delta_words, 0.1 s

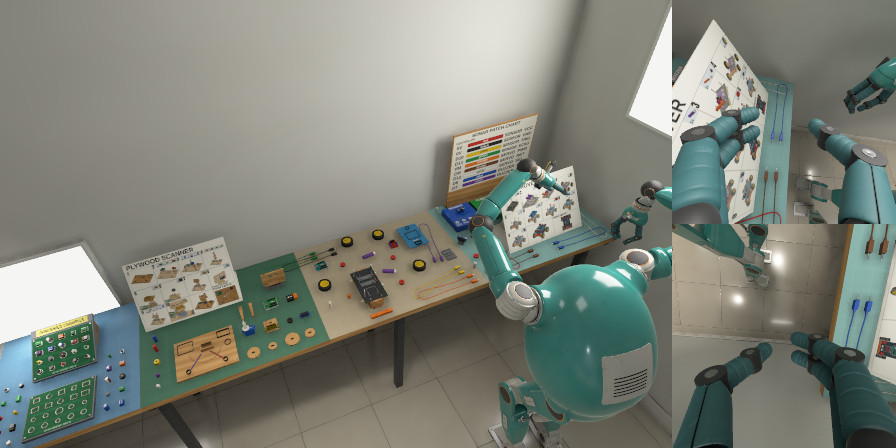R 1051 1291 1279, -18 98 -6, -47 -3 88, 20, tips 0 -22 145, 12 15 146, -12 15 146. L 834 1158 1456, 74 65 18, 38 -18 -91, 54, tips 0 36 145, 12 -35 146, -12 -35 146. Base. Camera 2305, -6 66 75, 100 8 0

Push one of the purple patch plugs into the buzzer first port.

R right 13 down 3 near 6 tipnear 1 cw 6 close 14t500514496i500491497m500491497 L right 43 away 17 tipaway 3 cw 4 tipright 2 open 2t500500500i500499500m500499500 B500500500
